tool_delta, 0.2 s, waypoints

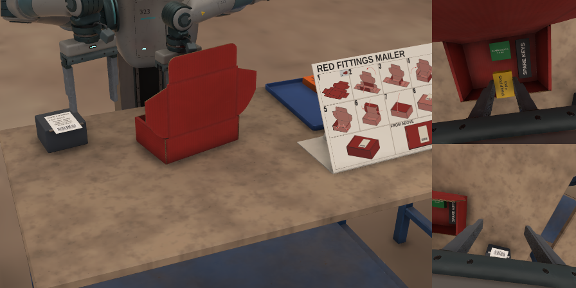R -301 689 1444, 0 100 0, -81 0 -59, 100. L -100 803 1681, 0 100 0, -81 0 -59, 41. Base. Camera 917, 0 49 87, 100 -1 0

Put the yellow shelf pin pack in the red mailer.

R500501500 L500500504500500500496 B500500500
